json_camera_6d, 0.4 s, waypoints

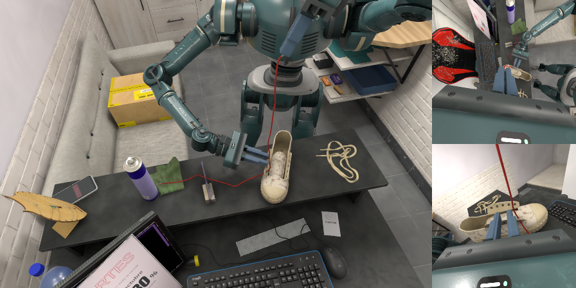R 152 47 833, 95 30 -4, -29 85 -44, 14. L 132 -177 493, -35 69 64, 17 -63 76, 2. Base. Camera 785, -9 -61 -79
{"right": {"position": [0.152, 0.047, 0.833], "rotation": [0.094, -0.432, -0.897, -0.285, 0.851, -0.440], "gripper": 0.014}, "left": {"position": [0.132, -0.177, 0.493], "rotation": [-0.923, -0.370, -0.102, 0.167, -0.627, 0.761], "gripper": 0.002}, "base": [0.000, 0.000, 0.000]}

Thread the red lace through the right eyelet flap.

{"right": {"position": [0.152, 0.049, 0.835], "rotation": [0.103, -0.432, -0.896, -0.280, 0.852, -0.443], "gripper": 0.014}, "left": {"position": [0.131, -0.183, 0.485], "rotation": [-0.923, -0.370, -0.102, 0.167, -0.627, 0.761], "gripper": 0.000}, "base": [0.000, 0.000, 0.000]}
